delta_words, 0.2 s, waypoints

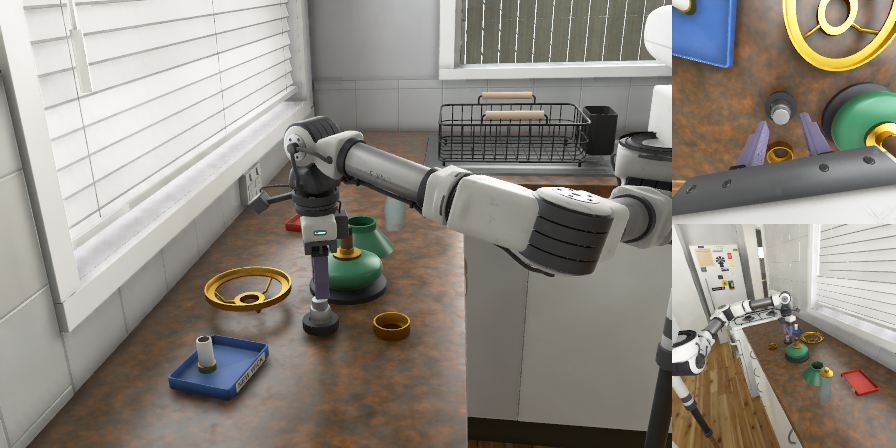R -42 435 882, 0 100 1, -10 -1 99, 44. Base. Camera 513, -1 36 93, 100 4 0

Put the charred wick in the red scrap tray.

R right 10 up 41 away 32 cw 4 close 9 B500500500
